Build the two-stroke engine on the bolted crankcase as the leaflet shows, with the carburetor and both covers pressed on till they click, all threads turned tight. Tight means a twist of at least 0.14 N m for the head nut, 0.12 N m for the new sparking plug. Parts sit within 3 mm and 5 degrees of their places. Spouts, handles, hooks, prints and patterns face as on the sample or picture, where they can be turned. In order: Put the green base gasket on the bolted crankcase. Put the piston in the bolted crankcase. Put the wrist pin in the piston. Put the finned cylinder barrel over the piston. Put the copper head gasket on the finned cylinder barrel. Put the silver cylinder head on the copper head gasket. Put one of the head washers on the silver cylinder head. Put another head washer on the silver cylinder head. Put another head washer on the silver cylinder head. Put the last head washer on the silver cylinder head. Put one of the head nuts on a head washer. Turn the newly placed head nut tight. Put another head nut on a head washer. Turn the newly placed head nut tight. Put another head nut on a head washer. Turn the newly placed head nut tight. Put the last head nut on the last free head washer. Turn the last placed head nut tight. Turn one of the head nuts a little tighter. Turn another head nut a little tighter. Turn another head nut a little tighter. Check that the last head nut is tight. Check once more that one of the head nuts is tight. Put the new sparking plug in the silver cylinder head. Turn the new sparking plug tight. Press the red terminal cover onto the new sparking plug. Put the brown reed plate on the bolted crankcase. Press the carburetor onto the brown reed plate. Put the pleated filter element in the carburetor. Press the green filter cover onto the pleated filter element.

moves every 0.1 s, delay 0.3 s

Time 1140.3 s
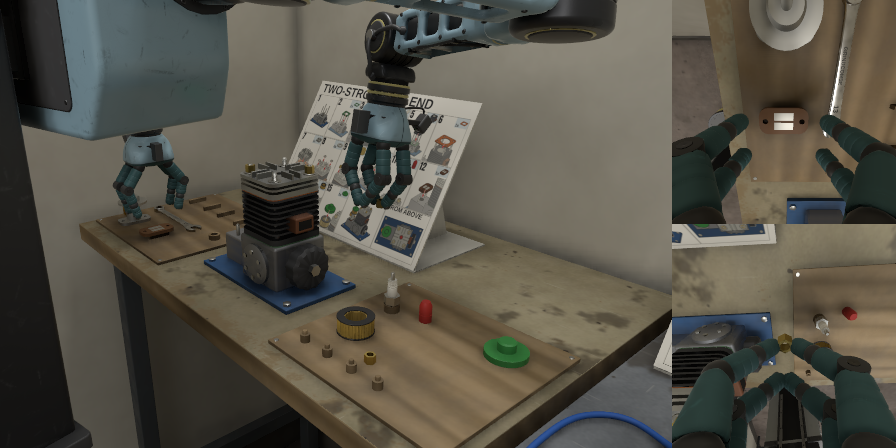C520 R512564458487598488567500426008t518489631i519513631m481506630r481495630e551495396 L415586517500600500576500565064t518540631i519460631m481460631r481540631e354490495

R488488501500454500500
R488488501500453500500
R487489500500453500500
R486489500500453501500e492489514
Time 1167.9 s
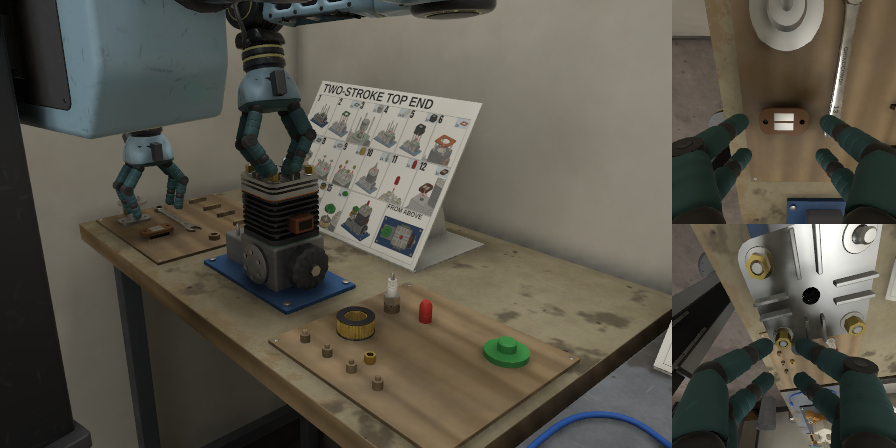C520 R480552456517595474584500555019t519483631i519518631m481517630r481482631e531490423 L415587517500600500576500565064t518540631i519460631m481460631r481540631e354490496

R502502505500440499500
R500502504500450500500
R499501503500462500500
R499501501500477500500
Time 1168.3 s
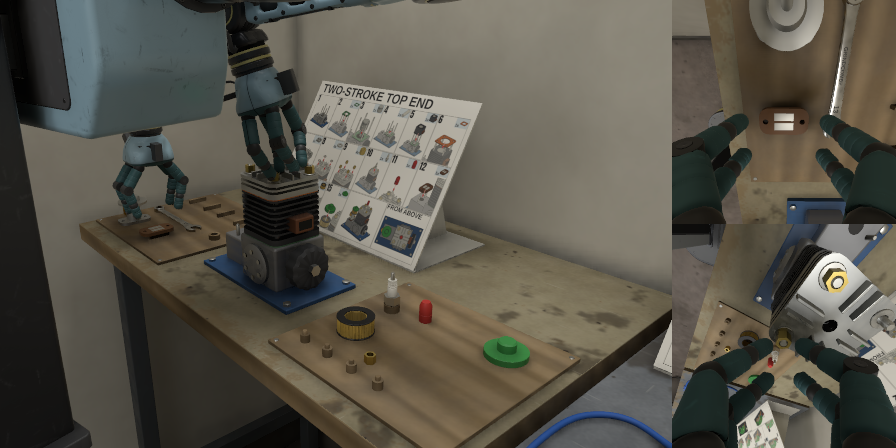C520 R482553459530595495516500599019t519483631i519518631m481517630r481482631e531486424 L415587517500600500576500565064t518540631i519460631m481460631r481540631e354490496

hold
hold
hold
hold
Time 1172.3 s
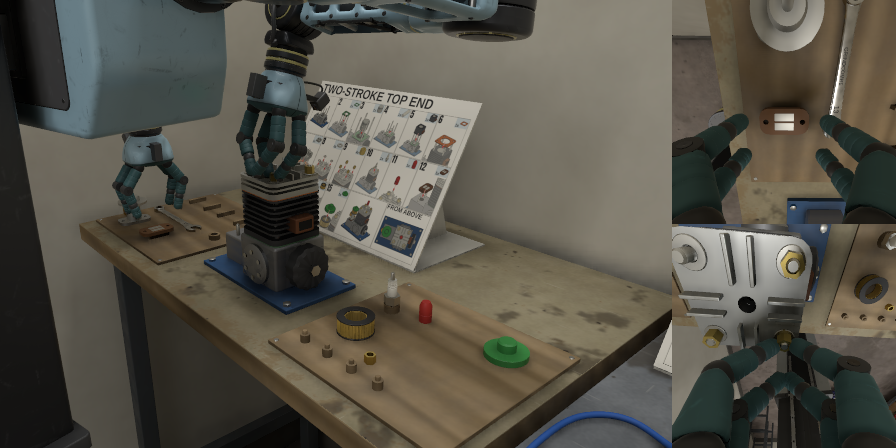C520 R475553457477595480565500424007t518489631i519512631m481506631r481495631e540496414 L415587517500600500576500565064t518540631i519460631m481460631r481540631e354490496

hold
hold
hold
R502499498501499500500
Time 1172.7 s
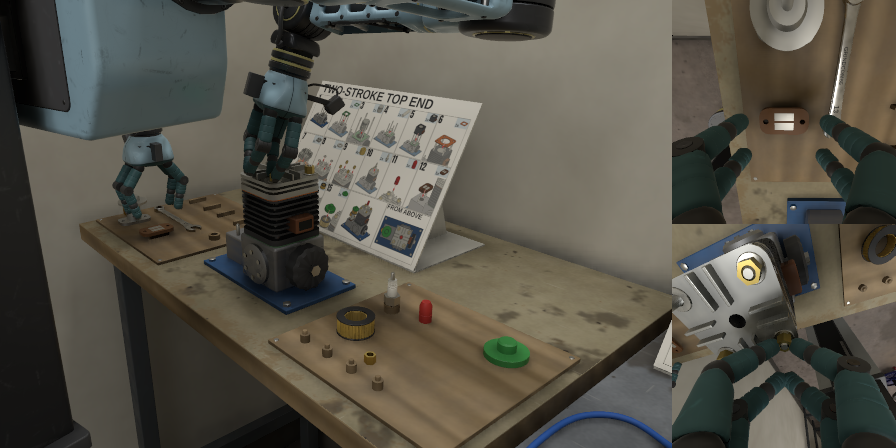C520 R474553458471595488536499407007t518489631i519512631m481506631r481495631e543496410 L415587517500600500576500565064t518540631i519460631m481460631r481540631e354490496

hold
hold
R501500498500500500500
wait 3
Rt500512495i499483492m500481490r500518490
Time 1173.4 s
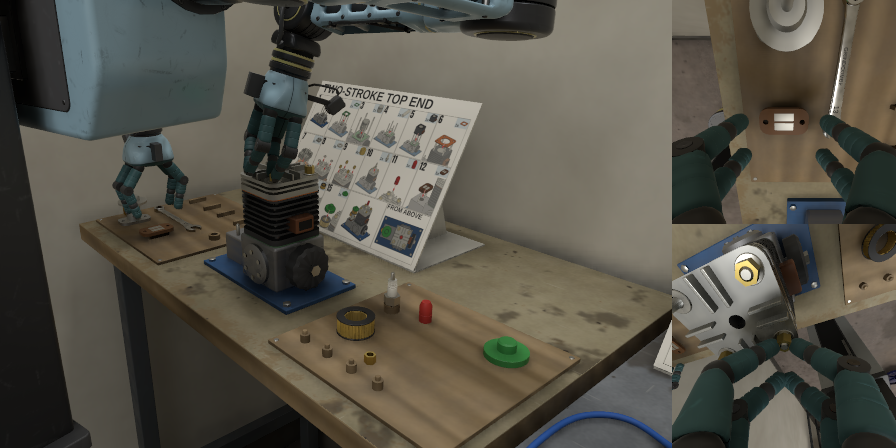C520 R474553458471595488535499406007t518489631i519512631m481506631r481495631e543496410 L415587517500600500576500565064t518540631i519460631m481460631r481540631e354490496

Rt500505498i500493497m500492496r500508496
Rt500499500i500501500m500501500r500499500
Rt500497500i500503500m500504500r500496500
Rt500496500i500505500m500506500r500494500
Rt500493500i500507500m500511500r500488500
Rt501494500i500503500m500509500r500490500
R499499499t501499500i500500501
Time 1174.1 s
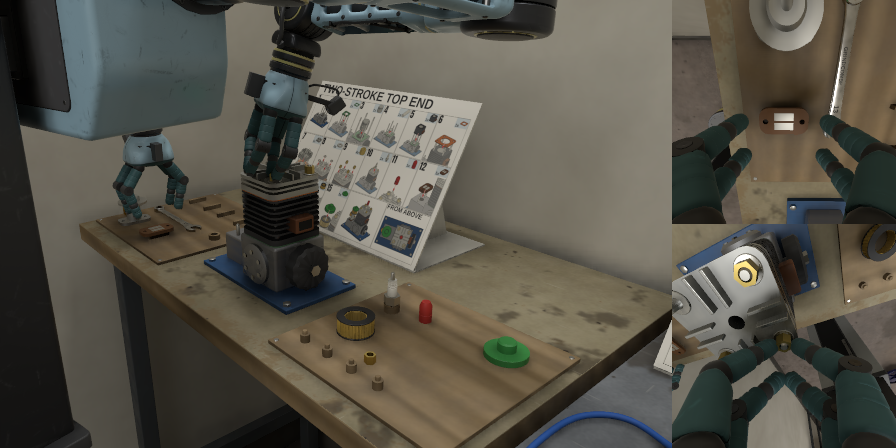C520 R474553458471595488534499406012t518487631i519514631m481508632r481493631e543496410 L415586517500600500576500565064t518540631i519460631m481460631r481540631e354490495

Ri500498500m500502500r500498500
Rt500501500i500499500
hold
hold
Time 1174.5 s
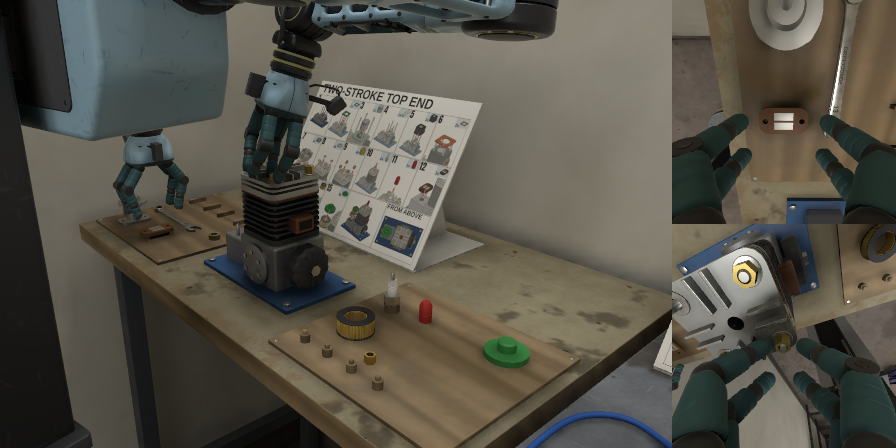C520 R474554458471595488535499406021t519482631i519519631m481517631r481483631e543496410 L415586517500600500576500565064t518540631i519460631m481460631r481540631e354490495

R501497498t500498500i500501500m500501500r500498500
R502493498
R502487497501499500500
R504483495i500501500
R510487487
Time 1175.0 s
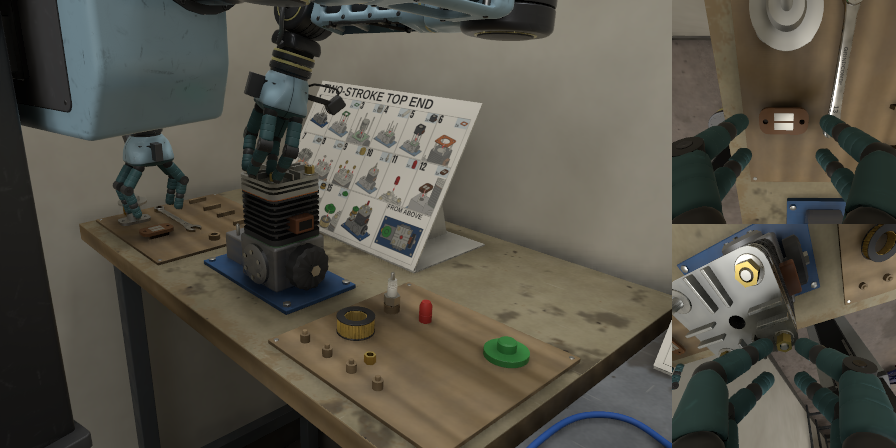C520 R474553458471595488535499406019t519482631i519518631m481518631r481482631e543496410 L415587517500600500576500565064t518540631i519460631m481460631r481540631e354490495

R518494478
R527509466
R534523458500497500500
R535531457500485499500
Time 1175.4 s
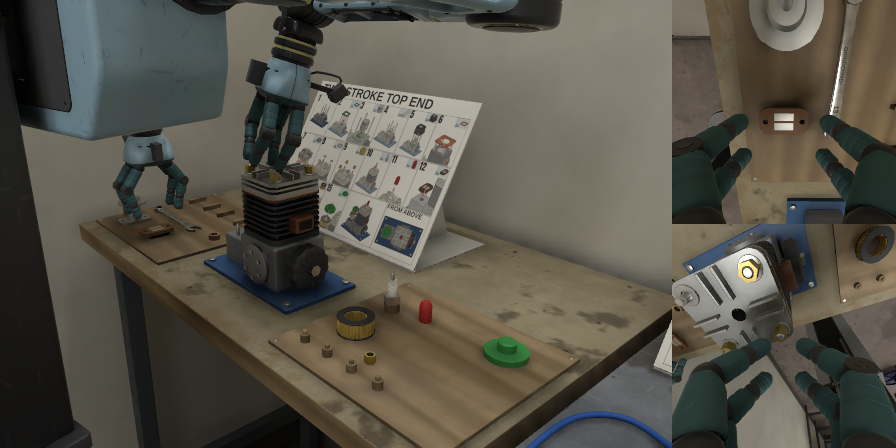C520 R476549457471595489535500406022t519481631i519519631m481519632r481481631e545493408 L415587517500600500576500565064t518540631i519460631m481460631r481540631e354490495

R531532461501472497500
R524528469502461496500
R519524475502456496500
R516520479502454496500
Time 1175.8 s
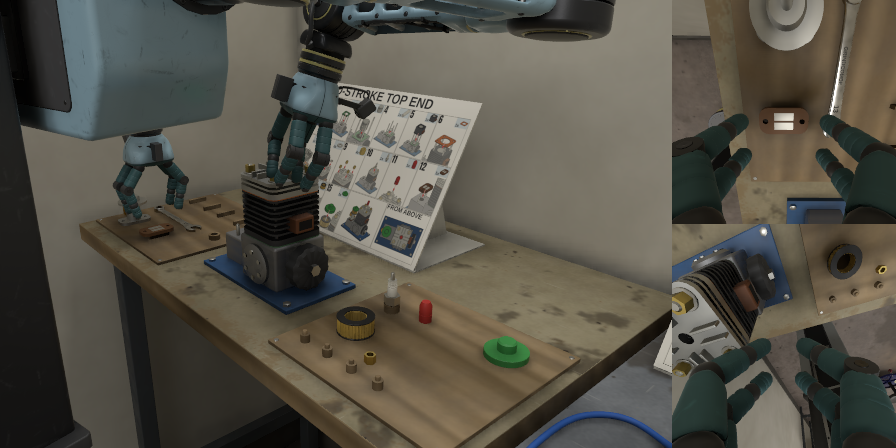C520 R486554445471595488540501408022t519481631i519519631m481519632r481481631e552495394 L415586517500600500576500565064t518540631i519460631m481460631r481540631e354490495

R514518481503453497500e499498503
R513516482504452497500
R512516483505452498500
R512515483505453499500
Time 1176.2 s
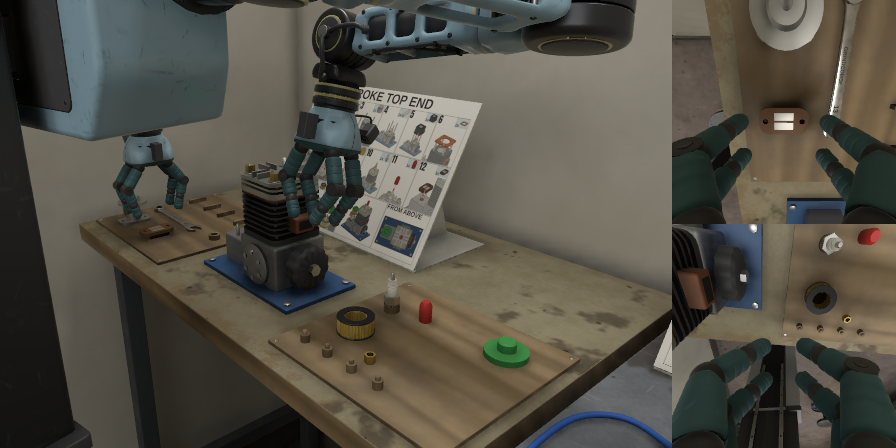C520 R494563436483596480578500438022t519481631i519519631m481519632r481481631e553497390 L415587517500600500576500565064t518540631i519460631m481460631r481540631e354490495

R511515483504453500500
R511515483504453500500
R512515484505453501500
R512515483505453501500
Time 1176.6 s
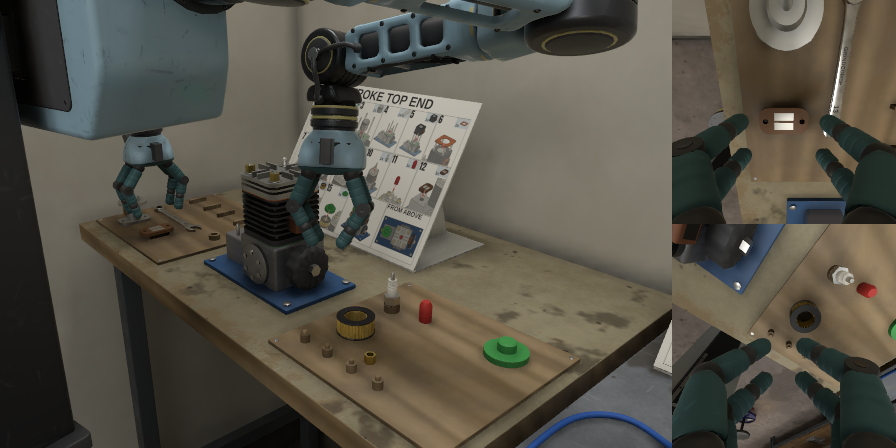C520 R499569430498598479599500489022t519481631i519519631m481519632r481481631e553497390 L415586517500600500576500565064t518540631i519460631m481460631r481540631e354490495

R512515483504453502500
R513515482504452502500e505494479
R514516482503453503500e505492477
R515517480503453503500
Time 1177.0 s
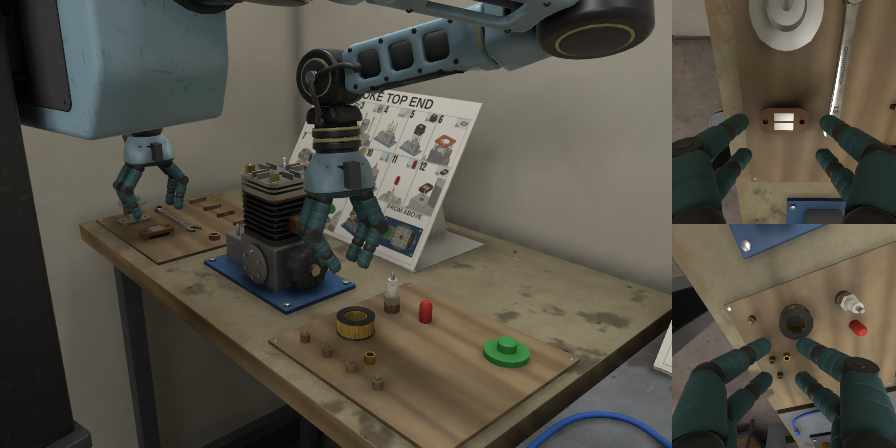C520 R503575425507599486590500544022t519481631i519519631m481519632r481481631e555497386 L415587517500600500576500565064t518540631i519460631m481460631r481540631e354490495

R516518479502454504500
R518519476501457504500e502501458
R519520475501463503500e499506454
R518518476500474502500e496510457
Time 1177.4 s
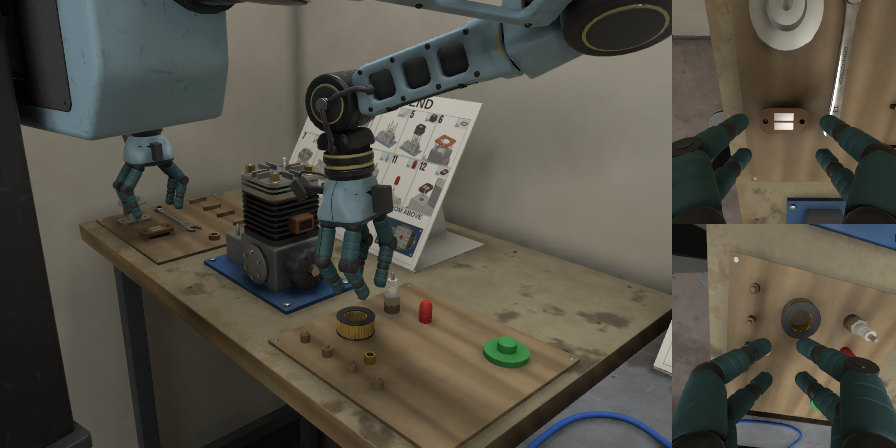C520 R508580420509599495552500585022t519481631i519519631m481519632r481481631e557494378 L415586517500600500576500565064t518540631i519460631m481460631r481540631e354490496

R515514480500484501500e495508465
R510509487500492500500
hold
hold
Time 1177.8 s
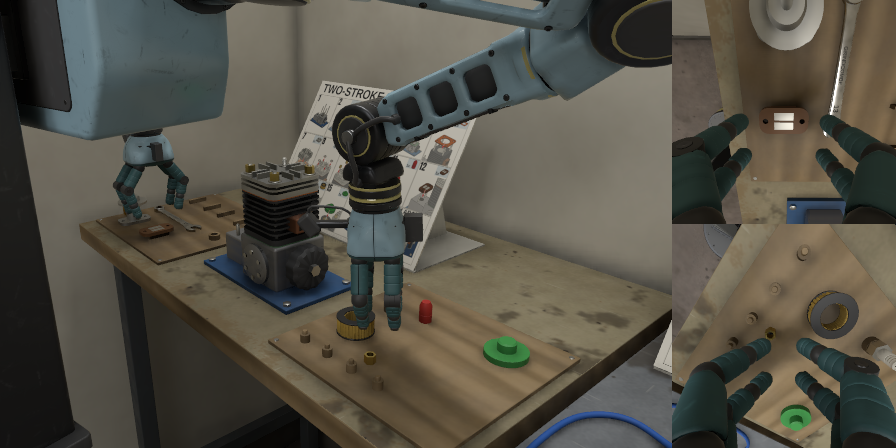C520 R514587412506600500510500599022t519481631i519519631m481519632r481481631e557496363 L415586517500600500576500565064t518540631i519460631m481460631r481540631e354490496

hold
hold
hold
hold
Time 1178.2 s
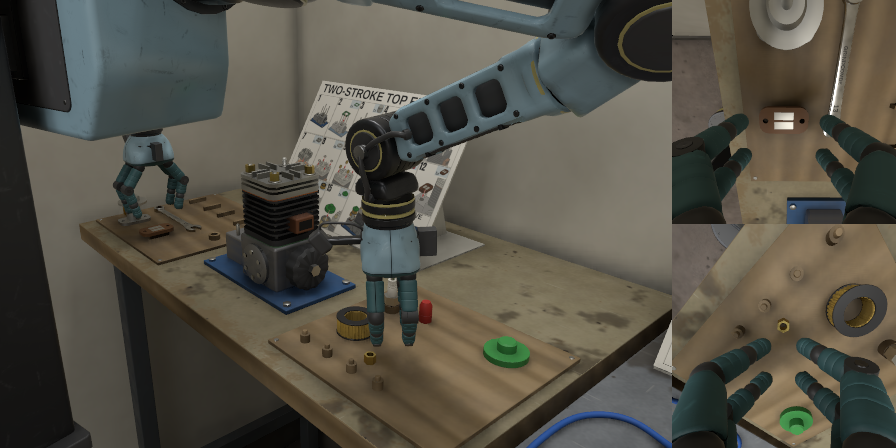C520 R517589409506600500503500600022t519481631i519519631m481519632r481481631e556497357 L415586517500600500576500565064t518540631i519460631m481460631r481540631e354490496

hold
R499499500
hold
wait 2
R498502499500500497500
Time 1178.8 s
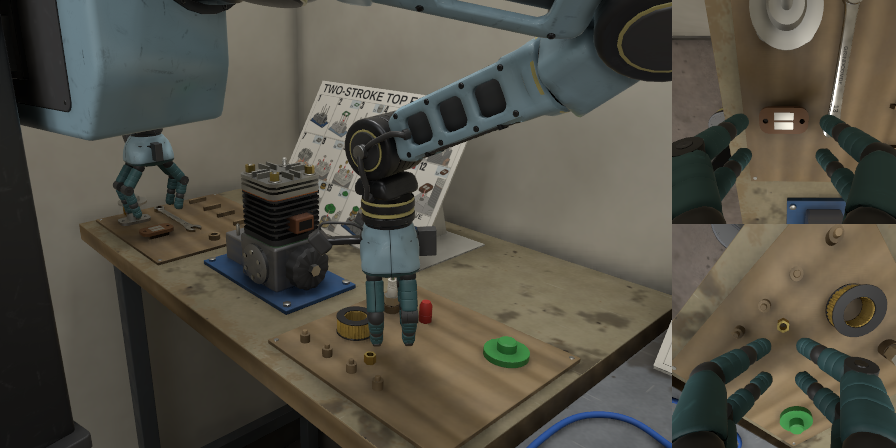C520 R517589409506600500503500600022t519481631i519519631m481519632r481481631e556497358 L415586517500600500576500565064t518540631i519460631m481460631r481540631e354490496

R496505498500501494500
R495512498500502491500
R495517499500502491500
R496519499500501493500
R497517499
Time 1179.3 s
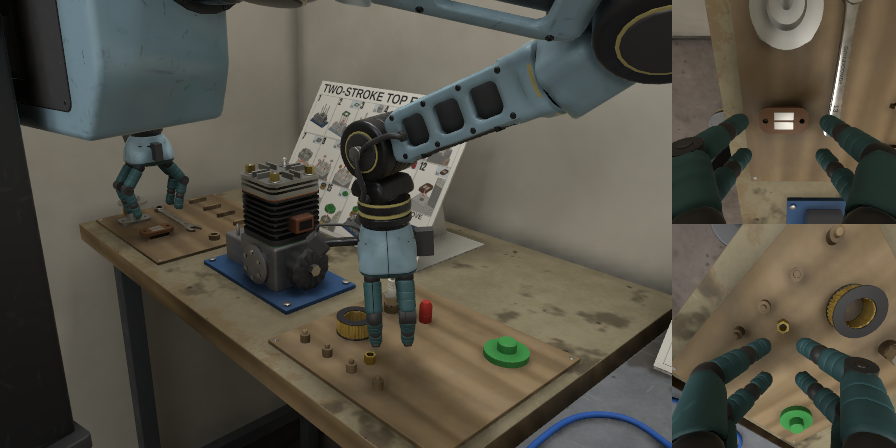C520 R516590409509600500503500600022t519481631i519519631m481519632r481481631e556498359 L415586517500600500576500565064t518540631i519460631m481460631r481540631e354490496

R499512499
R499508499
hold
hold
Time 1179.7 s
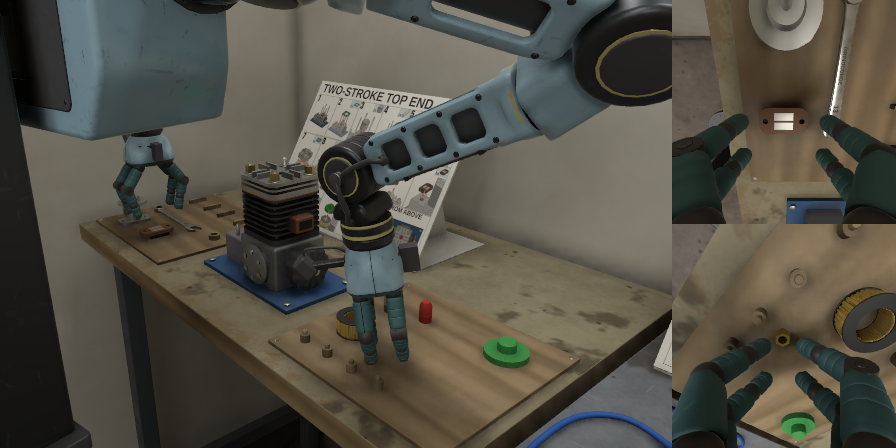C520 R515596409517599499505500600022t519481631i519519631m481519632r481481631e555503366 L415586517500600500576500565064t518540631i519460631m481460631r481540631e354490496

hold
Rt500504500i500495500m500494499r500506499
hold
Rt500504500m500494500r500506500
Rt500504500i500495500m500495500r500505500
